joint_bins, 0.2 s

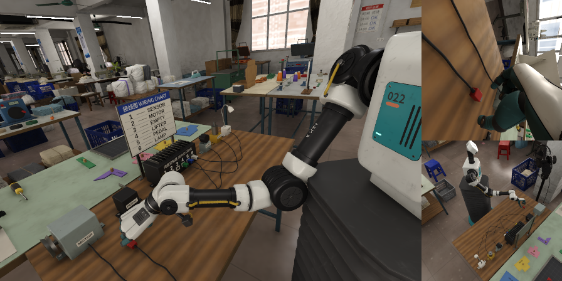R joints 30 -9 70 0 -49 -63, 656 -166 51, 47 -40 -79, 64 77 -1, 36, tips 15 11 125, 15 82 125, 6 44 74, -10 40 66, -22 40 59. Torso joints 386. Base. Camera 388 272 563, -1 -90 -43, -99 6 -9

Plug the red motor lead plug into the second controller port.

132 124 118 123 135 131 97 128 128 128 128 128 128 128 128 128 128 128 128 128 128 128 128 128 128 128
